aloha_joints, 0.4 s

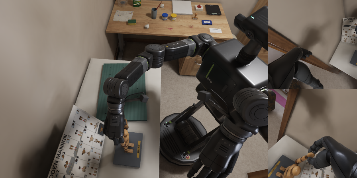R joints 100 1 -74 37 99 -71 -23, 622 57 385, 1 4 -100, 50 86 4, 9, tips 15 35 124, 24 59 125, 7 58 125, -10 41 61, -22 40 55. L joints 124 47 -79 100 81 -115 74, 435 265 526, 0 0 -100, -87 -50 0, 96, tips 15 12 123, 21 -106 124, 4 -106 125, -13 -107 122, -28 -104 102. Torso joints 387. Base. Camera 649 271 1050, -22 -51 -83, -91 41 -1
[2.171, 0.817, -1.379, 1.738, 1.418, -2.013, 1.295, 1.00, 0.015, 0.012, 0.123, 0.021, -0.106, 0.124, 0.004, -0.106, 0.125, -0.013, -0.107, 0.122, -0.028, -0.104, 0.102, 1.739, 0.010, -1.288, 0.641, 1.724, -1.241, -0.409, 0.10, 0.015, 0.035, 0.124, 0.024, 0.059, 0.125, 0.007, 0.058, 0.125, -0.010, 0.041, 0.061, -0.022, 0.040, 0.055, 0.387, 0.000, 0.000, 0.000]

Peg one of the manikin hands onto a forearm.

[2.171, 0.817, -1.379, 1.738, 1.418, -2.013, 1.294, 1.00, 0.015, 0.012, 0.123, 0.021, -0.106, 0.124, 0.004, -0.106, 0.125, -0.013, -0.107, 0.122, -0.028, -0.104, 0.102, 1.728, 0.017, -1.290, 0.658, 1.718, -1.232, -0.402, 0.00, 0.016, 0.039, 0.123, 0.024, 0.058, 0.125, 0.007, 0.057, 0.124, -0.010, 0.041, 0.061, -0.021, 0.040, 0.056, 0.387, 0.000, 0.000, 0.000]
